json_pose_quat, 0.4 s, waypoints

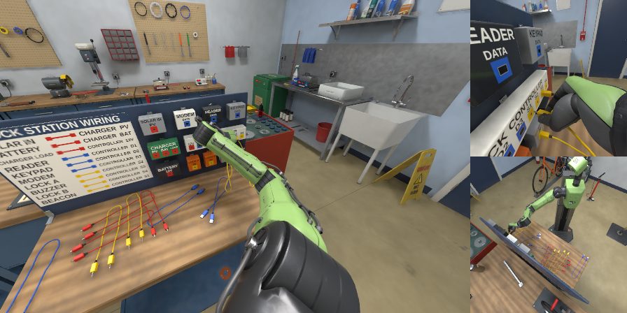R 468 -617 221, 46 -42 -78, -58 -81 9, 0, tips 23 36 124, 16 58 125, 7 46 62, -10 43 56. Base. Head -60 36. Camera 94 -77 607, 41 -70 -58, -86 -50 0
{"arm": {"position": [0.468, -0.617, 0.221], "rotation": [0.141, 0.904, -0.275, 0.296], "gripper": 0.000, "thumb": [0.023, 0.036, 0.124], "index": [0.016, 0.058, 0.125], "middle": [0.007, 0.046, 0.062], "ring": [-0.010, 0.043, 0.056]}, "base": [0.000, 0.000, 0.000], "head": [-1.044, 0.620]}

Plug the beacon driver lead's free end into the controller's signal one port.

{"arm": {"position": [0.461, -0.612, 0.222], "rotation": [0.148, 0.905, -0.272, 0.292], "thumb": [0.018, 0.050, 0.120], "index": [0.019, 0.042, 0.119], "middle": [0.007, 0.046, 0.061], "ring": [-0.010, 0.044, 0.055]}}
